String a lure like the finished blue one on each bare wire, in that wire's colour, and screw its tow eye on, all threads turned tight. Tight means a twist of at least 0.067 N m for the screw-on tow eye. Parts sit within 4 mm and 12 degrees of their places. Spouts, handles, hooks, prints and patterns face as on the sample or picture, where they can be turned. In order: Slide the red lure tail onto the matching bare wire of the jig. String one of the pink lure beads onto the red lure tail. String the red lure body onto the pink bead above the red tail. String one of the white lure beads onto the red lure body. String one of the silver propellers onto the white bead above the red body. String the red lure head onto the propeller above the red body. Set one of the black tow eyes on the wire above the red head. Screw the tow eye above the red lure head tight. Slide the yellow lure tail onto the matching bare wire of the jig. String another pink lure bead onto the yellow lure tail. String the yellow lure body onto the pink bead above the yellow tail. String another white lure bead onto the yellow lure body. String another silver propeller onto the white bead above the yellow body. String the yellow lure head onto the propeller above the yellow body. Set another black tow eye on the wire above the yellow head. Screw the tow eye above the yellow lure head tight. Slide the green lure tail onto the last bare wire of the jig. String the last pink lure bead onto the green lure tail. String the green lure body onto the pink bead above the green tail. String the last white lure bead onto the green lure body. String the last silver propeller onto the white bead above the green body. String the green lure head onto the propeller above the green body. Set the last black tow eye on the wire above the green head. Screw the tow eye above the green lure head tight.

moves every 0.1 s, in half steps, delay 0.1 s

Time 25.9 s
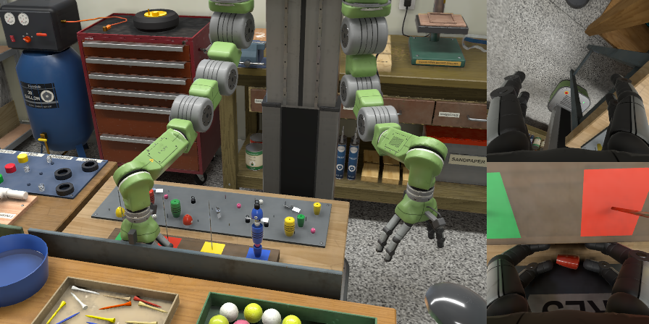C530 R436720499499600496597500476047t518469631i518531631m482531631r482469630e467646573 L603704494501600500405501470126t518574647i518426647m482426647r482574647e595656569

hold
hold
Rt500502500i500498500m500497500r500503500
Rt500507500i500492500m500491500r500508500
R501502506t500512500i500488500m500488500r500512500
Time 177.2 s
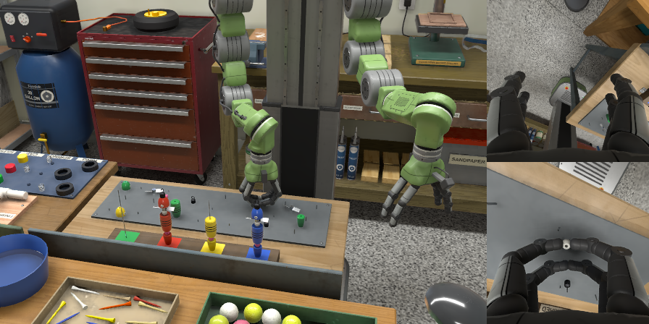C530 R513713557500600500599500516007t519487630i518510630m482506630r482494630e496662632 L603678494501600500405501470126t518574647i518426647m482426647r482574647e595630569

R462408434
R457408425
R455410422
R452414421
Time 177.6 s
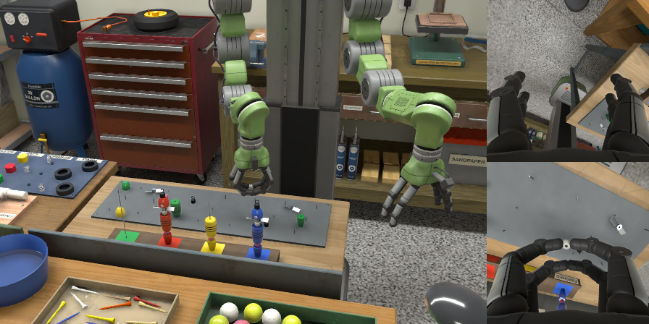C530 R506695544500600500599500516007t519487630i518510630m482506630r482494630e497657617 L603678494501600500405501470126t518574647i518426647m482426647r482574647e595630569

R451416420
R447420417
R445430414
R446446411
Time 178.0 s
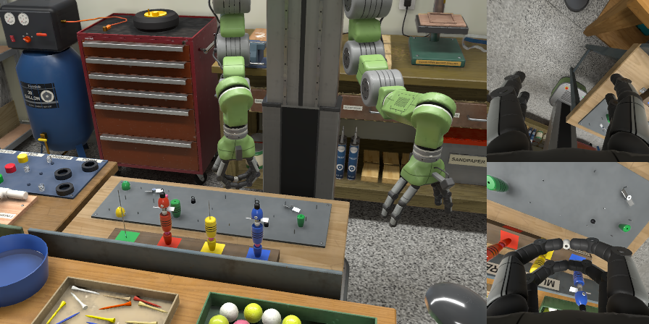C530 R496678527500600500599500516007t519487630i518510630m482506630r482494630e495643599 L603678494501600500405501470126t518574647i518426647m482426647r482574647e595630569

R448464414
R453486423
R458502434
R470514455
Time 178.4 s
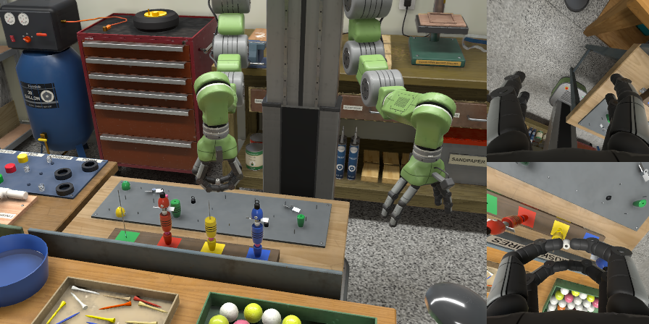C530 R485670509500600501599500516007t519487630i518510630m482506630r482494630e490632581 L603678494501600500405501470126t518574647i518426647m482426647r482574647e595630570

R482516474497500499500
R494516490
R497510499
hold
